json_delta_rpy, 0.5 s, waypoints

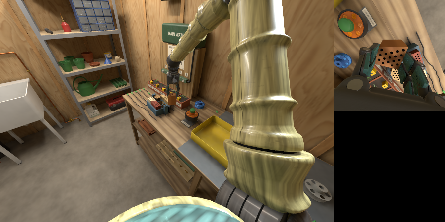R 754 -481 230, 0 0 -100, 67 74 0, 55. Base. Head -31 39. Camera 124 -45 683, 66 -40 -63, -52 -85 0

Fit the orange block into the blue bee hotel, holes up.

{"arm": {"position": {"x": 112.3, "y": 14.9, "z": -17.2}, "rotation": {"roll": 0.1, "pitch": 0.1, "yaw": 30.8}, "grip": 0.44}, "base": {"forward": 0.1, "left": 0.0, "turn_left": 0.1}}
